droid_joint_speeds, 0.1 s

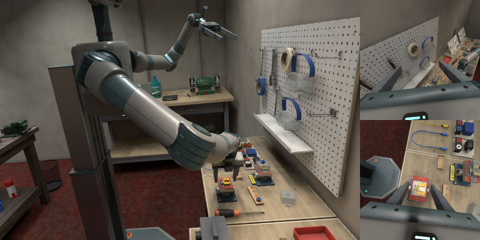R joints 59 40 -95 101 -106 48 -30, 519 -99 85, 0 43 -90, 100 0 0, 74. L joints 65 63 -22 112 -84 73 0, 624 314 693, 63 -63 -46, -71 -71 0, 128. Torso joints 863. Base. Camera 364 -1041 700, -3 95 -32, 100 0 -9

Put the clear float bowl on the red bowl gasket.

[0.16, -0.01, 0.16, -0.25, 0.29, 0.11, -0.05, 0.43, 0.00, 0.00, 0.00, 0.00, 0.00, 0.00, 0.00, 0.00, 0.000, 0.000, 0.000, 0.00]
